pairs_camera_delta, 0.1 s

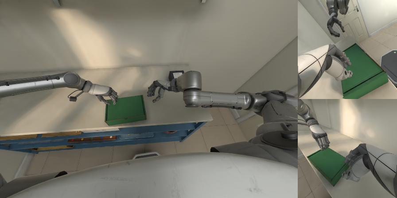R 19 -9 590, -44 68 58, -48 -73 49, 29, tips 15 28 134, 25 73 135, 6 74 135, -11 74 131. L -233 23 646, 17 60 78, -98 20 6, 17, tips 16 -34 134, 25 -67 135, 7 -67 135, -11 -68 131. Base. Head -8 56. Camera 1479, 0 -55 -83

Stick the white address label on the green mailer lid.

R: position x=+0 y=+0 z=+0 rotation rx=+0.0 ry=+0.1 rz=+0.0 grip=+1 thumb thumb_x=+0 thumb_y=-1 thumb_z=+0 index index_x=+0 index_y=+0 index_z=+0 middle middle_x=+0 middle_y=+0 middle_z=+0 ring ring_x=+0 ring_y=+0 ring_z=+0 | L: position x=-4 y=+19 z=-14 rotation rx=-1.3 ry=-2.4 rz=-0.2 thumb thumb_x=+0 thumb_y=+0 thumb_z=+0 index index_x=+0 index_y=-1 index_z=+0 middle middle_x=+0 middle_y=+0 middle_z=+0 ring ring_x=+0 ring_y=+0 ring_z=+0 | base forward=+0 left=+0 turn_left=+0.0 | head pan=+0.0 tilt=-0.2
